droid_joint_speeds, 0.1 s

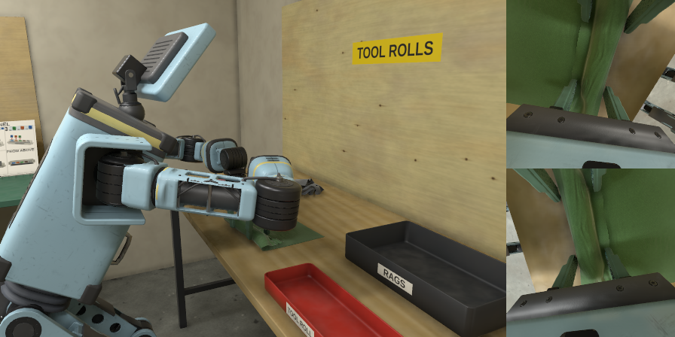R joints 112 35 -87 112 85 -81 -22, 459 -91 24, -2 18 -98, 99 14 1, 51. L joints 108 23 -84 109 79 -85 3, 445 18 22, 2 -17 -99, -99 -14 0, 50. Torso joints 346. Base. Camera 11 -1136 501, 37 90 -24, 92 -39 -2

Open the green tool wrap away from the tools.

[0.10, 0.03, 0.10, 0.02, 0.14, -0.11, -0.01, 0.53, 0.09, 0.02, 0.10, 0.01, 0.13, -0.10, -0.01, 0.54, 0.000, 0.000, 0.000, 0.00]
